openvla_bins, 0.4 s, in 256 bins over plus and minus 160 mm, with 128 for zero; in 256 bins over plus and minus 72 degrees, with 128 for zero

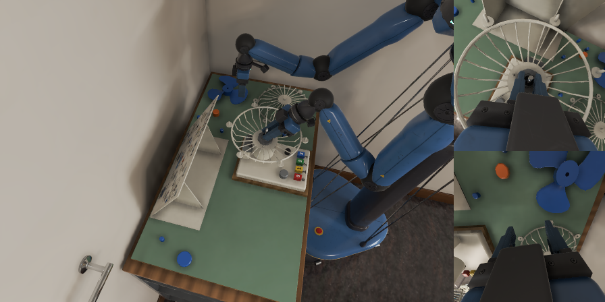R 69 -275 1225, 0 57 82, 12 -82 57, 63. L 144 -62 997, -66 43 62, 0 -82 57, 21. Base. Camera 1806, 0 -57 -82

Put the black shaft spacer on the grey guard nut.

117 116 148 128 113 122 178 128 128 127 128 128 128 96 128 128 128
